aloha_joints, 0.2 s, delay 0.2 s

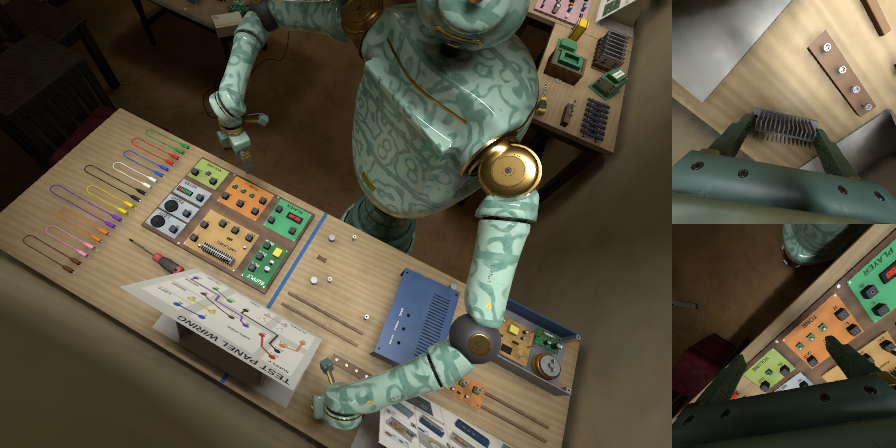R joints 56 62 -75 110 95 -93 76, 394 -313 130, 0 1 -100, 0 100 1, 110. L joints 55 46 -72 59 95 -78 99, 497 419 33, 0 -1 -100, -91 42 0, 84. Torso joints 397. Base. Camera 571 364 1034, -31 -33 -89, -85 52 10
[0.961, 0.808, -1.264, 1.031, 1.661, -1.364, 1.732, 0.77, 0.984, 1.087, -1.309, 1.925, 1.658, -1.622, 1.319, 1.00, 0.397, 0.000, 0.000, 0.000]

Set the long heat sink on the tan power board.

[0.959, 0.807, -1.263, 1.029, 1.659, -1.362, 1.729, 0.40, 0.983, 1.087, -1.309, 1.925, 1.658, -1.622, 1.319, 1.00, 0.397, 0.000, 0.000, 0.000]
